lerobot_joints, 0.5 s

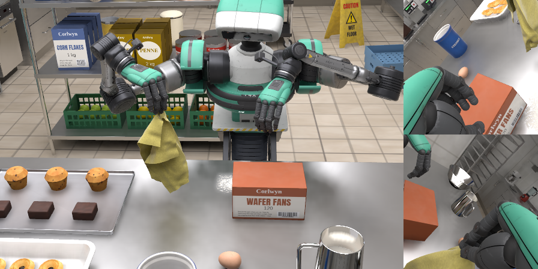R joints 83 51 -26 86 -76 91 154, 527 -242 306, 16 29 -94, 44 84 33, 0, tips 15 41 125, 22 49 125, 4 51 126, -13 47 121, -28 49 109. L joints 103 47 -65 123 76 -80 46, 455 41 215, 11 -8 -99, -85 50 -14, 24, tips 15 -27 124, 21 -66 125, 4 -67 125, -13 -67 122, -28 -69 109. Torso joints 221. Camera 1702 -12 872, -87 -9 -48, -8 100 -4
{"right_j1.pos": 83.3, "right_j2.pos": 51.1, "right_j3.pos": -25.9, "right_j4.pos": 85.8, "right_j5.pos": -75.9, "right_j6.pos": 91.3, "right_j7.pos": 153.6, "right_grip.pos": 0, "right_thumb_x.pos": 14.8, "right_thumb_y.pos": 41.3, "right_thumb_z.pos": 125.2, "right_index_x.pos": 21.6, "right_index_y.pos": 49.0, "right_index_z.pos": 125.2, "right_middle_x.pos": 4.0, "right_middle_y.pos": 51.0, "right_middle_z.pos": 126.1, "right_ring_x.pos": -12.8, "right_ring_y.pos": 46.8, "right_ring_z.pos": 121.4, "right_little_x.pos": -27.7, "right_little_y.pos": 49.3, "right_little_z.pos": 109.4, "left_j1.pos": 102.9, "left_j2.pos": 46.6, "left_j3.pos": -65.3, "left_j4.pos": 122.7, "left_j5.pos": 75.5, "left_j6.pos": -80.0, "left_j7.pos": 46.3, "left_grip.pos": 25, "left_thumb_x.pos": 15.1, "left_thumb_y.pos": -27.0, "left_thumb_z.pos": 124.1, "left_index_x.pos": 21.3, "left_index_y.pos": -66.1, "left_index_z.pos": 124.9, "left_middle_x.pos": 3.5, "left_middle_y.pos": -66.5, "left_middle_z.pos": 125.0, "left_ring_x.pos": -12.5, "left_ring_y.pos": -66.9, "left_ring_z.pos": 121.7, "left_little_x.pos": -27.9, "left_little_y.pos": -69.2, "left_little_z.pos": 109.4, "t1.pos": 221.3}

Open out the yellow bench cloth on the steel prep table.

{"right_j1.pos": 83.3, "right_j2.pos": 51.1, "right_j3.pos": -25.9, "right_j4.pos": 85.8, "right_j5.pos": -75.9, "right_j6.pos": 91.3, "right_j7.pos": 153.6, "right_grip.pos": 0, "right_thumb_x.pos": 16.6, "right_thumb_y.pos": 56.0, "right_thumb_z.pos": 120.2, "right_index_x.pos": 20.4, "right_index_y.pos": 41.3, "right_index_z.pos": 122.4, "right_middle_x.pos": 4.7, "right_middle_y.pos": 46.0, "right_middle_z.pos": 124.2, "right_ring_x.pos": -12.8, "right_ring_y.pos": 46.7, "right_ring_z.pos": 121.4, "right_little_x.pos": -27.5, "right_little_y.pos": 49.9, "right_little_z.pos": 109.4, "left_j1.pos": 102.9, "left_j2.pos": 46.6, "left_j3.pos": -65.3, "left_j4.pos": 122.7, "left_j5.pos": 75.5, "left_j6.pos": -80.0, "left_j7.pos": 46.3, "left_grip.pos": 25, "left_thumb_x.pos": 15.1, "left_thumb_y.pos": -27.0, "left_thumb_z.pos": 124.1, "left_index_x.pos": 21.3, "left_index_y.pos": -66.1, "left_index_z.pos": 124.9, "left_middle_x.pos": 3.5, "left_middle_y.pos": -66.6, "left_middle_z.pos": 124.9, "left_ring_x.pos": -12.5, "left_ring_y.pos": -67.3, "left_ring_z.pos": 122.0, "left_little_x.pos": -27.9, "left_little_y.pos": -69.3, "left_little_z.pos": 109.3, "t1.pos": 221.2}
